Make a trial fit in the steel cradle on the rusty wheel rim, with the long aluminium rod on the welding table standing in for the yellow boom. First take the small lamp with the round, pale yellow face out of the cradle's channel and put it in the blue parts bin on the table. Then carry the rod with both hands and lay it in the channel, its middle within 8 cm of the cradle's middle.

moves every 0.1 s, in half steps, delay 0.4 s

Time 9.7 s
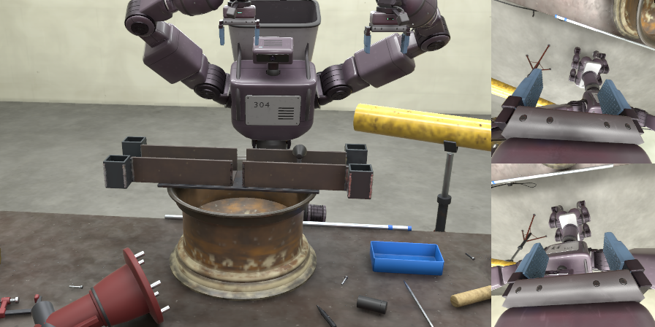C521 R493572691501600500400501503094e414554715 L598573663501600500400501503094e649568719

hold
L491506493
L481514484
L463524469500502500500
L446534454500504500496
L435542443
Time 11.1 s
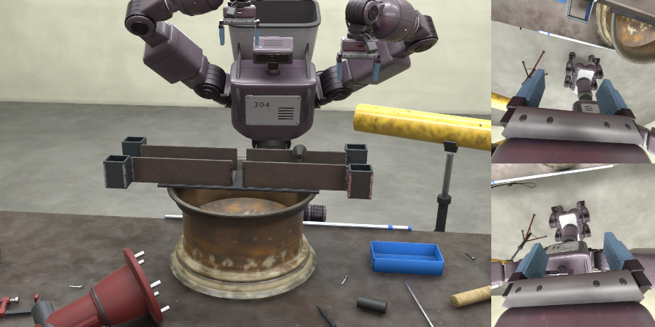C521 R493572691501600500400501503094e414554715 L571590639500600500400500508087e630566699

L426548436498504502500
L431552440e426526454
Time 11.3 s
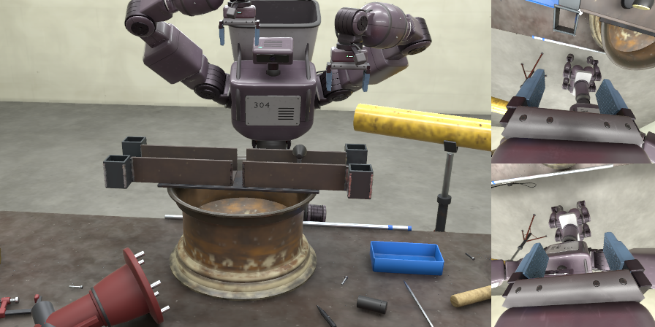C521 R493572691501600500400501503094e414554715 L563596632501600501400500509087e622567692

L435556445500502500500e427526462
L442556451
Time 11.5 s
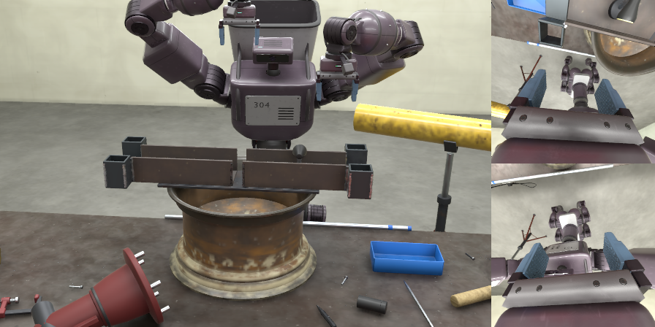C521 R493571691501600500400501503094e414554715 L555601626501600500401501511083e614570686

L448558456498502500500
L463548465
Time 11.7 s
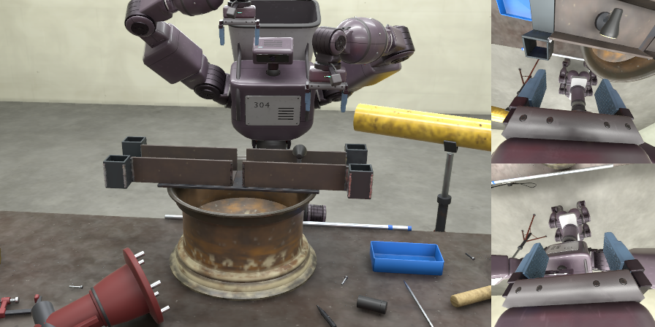C521 R493572691501600500400501503094e414554715 L547607619500600500401500512083e606573681

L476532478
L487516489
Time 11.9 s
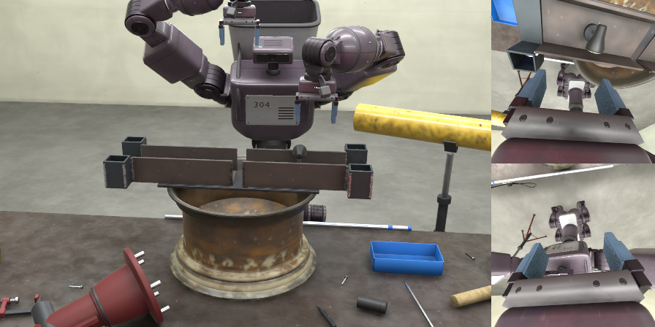C521 R493571691501600500400501503094e414554715 L541612614500600501401500512083e598576677

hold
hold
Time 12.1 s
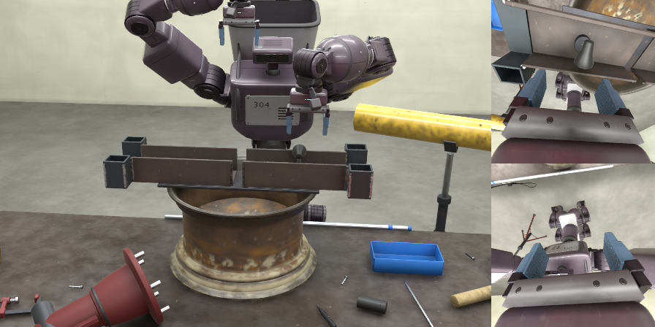C521 R493572691501600500400501503094e414554715 L536619609500600500401500513083e593580674

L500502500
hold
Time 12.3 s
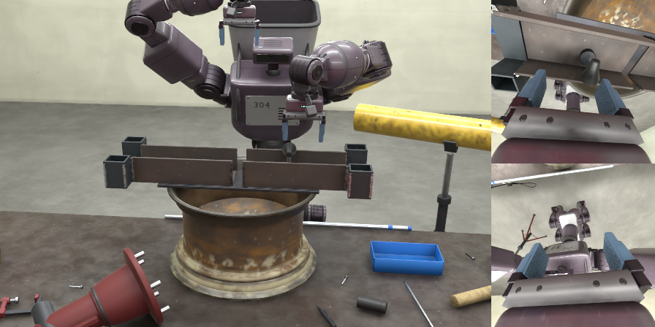C521 R493571691501600500400501503094e414554715 L535620608500600500401500513083e591581673

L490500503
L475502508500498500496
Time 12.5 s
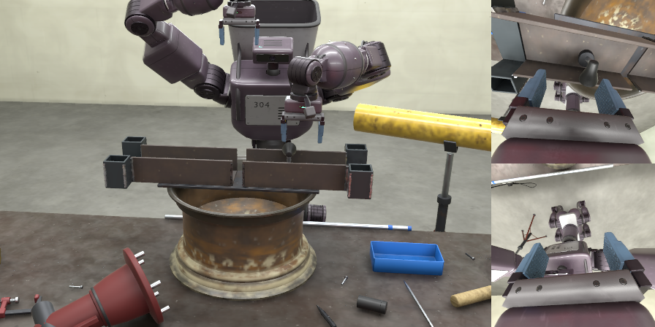C521 R493572691501600500400501503094e414554715 L534621608500600500401500513083e591581673

L465514509502496500500
L465526509502496500489
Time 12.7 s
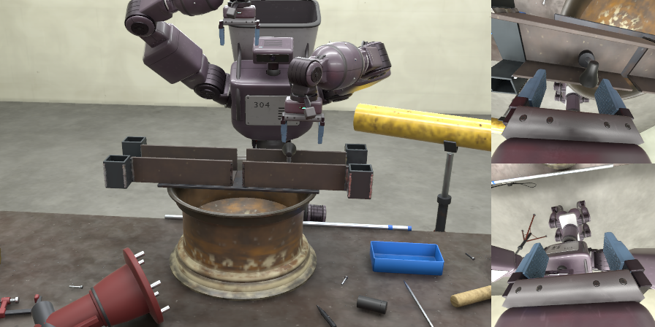C521 R493572691501600500400501503094e414554715 L534621608500600500401500513083e591581673

L476536506
L490542503500498500490
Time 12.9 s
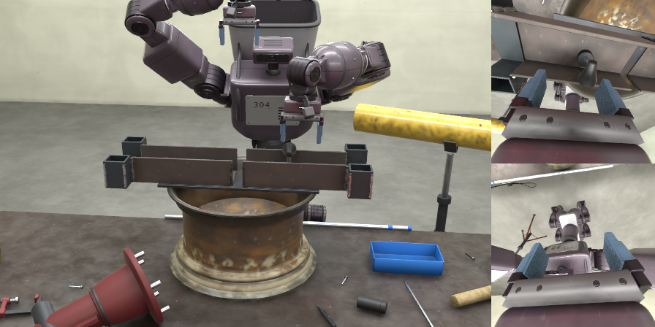C521 R493571691501600500400501503094e414554715 L532621609500600500401500512083e589581673

L500542500
L502534500
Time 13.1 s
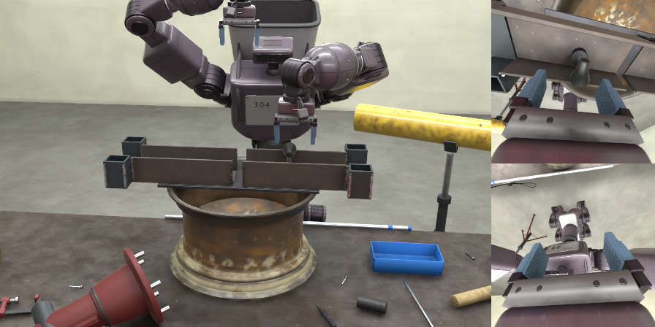C521 R493572691501600500400501503094e414554715 L528624610500600500401500511078e587582672

L502522500
hold
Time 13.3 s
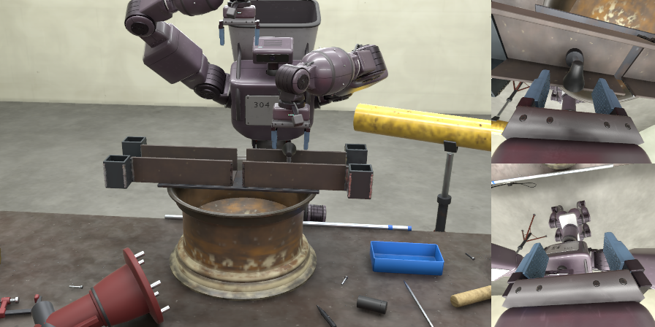C521 R493572691501600500400501503094e414554715 L527628610500600501401500510068e587584672

hold
L500500502500500500461
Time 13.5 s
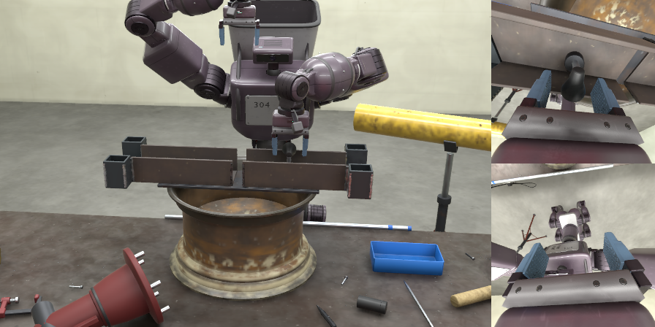C521 R493572691501600500400501503094e414554715 L527632610500600501400500510068e588586671

Le500492504
L500500500
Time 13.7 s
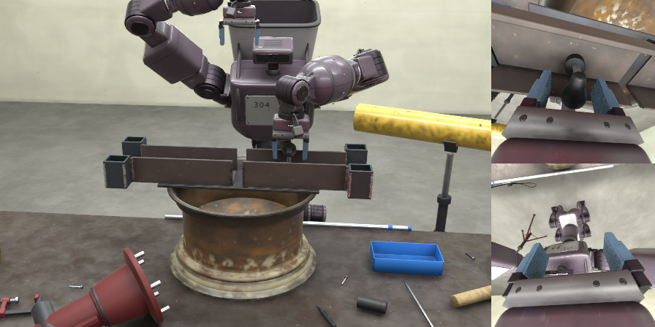C521 R493572691501600500400501503094e414554715 L527633610500600500400500510068e588586671

hold
hold
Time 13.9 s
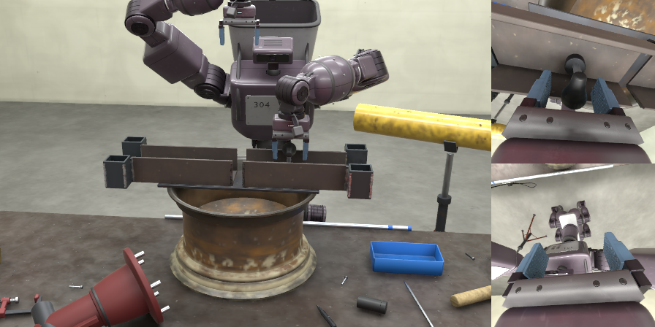C521 R493571691501600500400501503094e414554715 L527633610500600500400500510068e588586671

hold
hold
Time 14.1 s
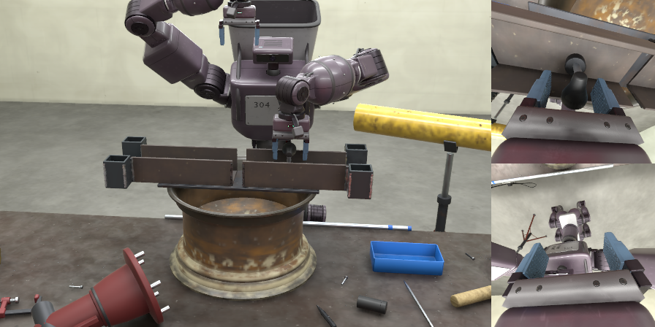C521 R493572691501600500400501503094e414554715 L527633610500600500400500510063e588585671

hold
hold
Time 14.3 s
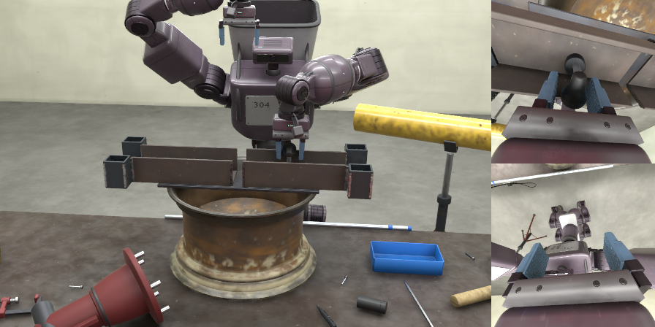C521 R493572691501600500400501503094e414554715 L527633610500600500400500510038e588585671

hold
L500482500
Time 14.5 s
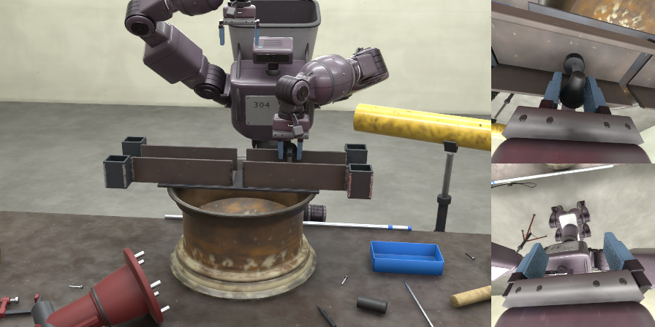C521 R493572691501600500400501503094e414554715 L527633610500600500400500510037e588585671

L500460498
L504430500
L510414499
L538414497
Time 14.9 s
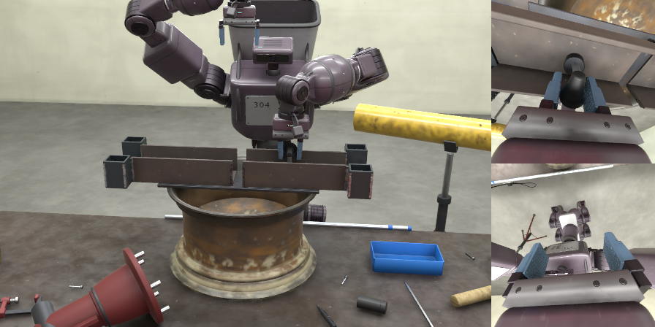C521 R493572691501600500400501503094e414554715 L527632610500600501400500510037e588585671

L566432492
L591458488
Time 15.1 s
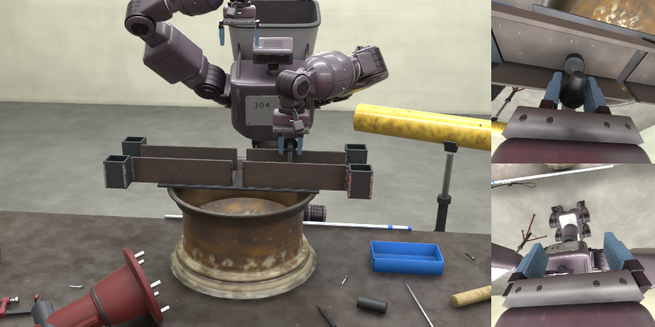C521 R493572691501600500400501503094e414554715 L527625610500600501400500510037e587583672

L603482487e566490517
L607494489e570494520
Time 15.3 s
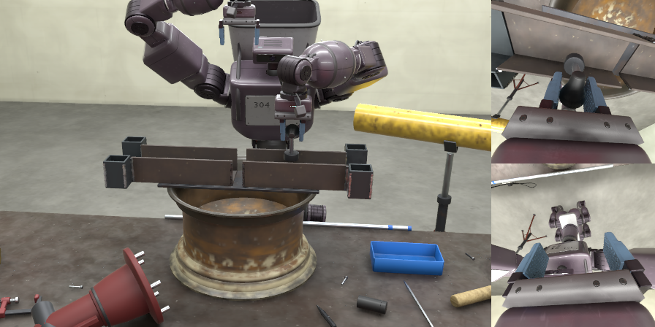C521 R493571691501600500400501503094e414554715 L531616610500600500400500510037e588579674

L607496489e566500519
L607500489e564508517
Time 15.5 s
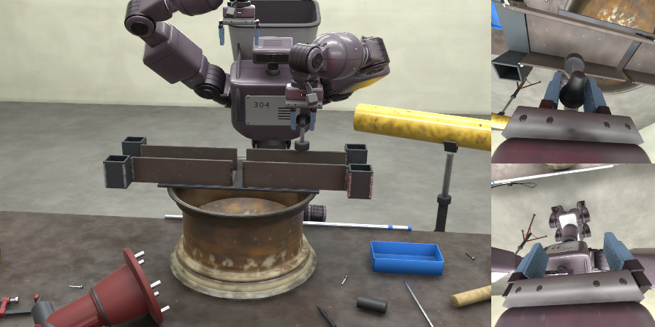C521 R493572691501600500400501503094e414554715 L540611608500600500400500510037e593578675

L607500487e556506517
L607502487
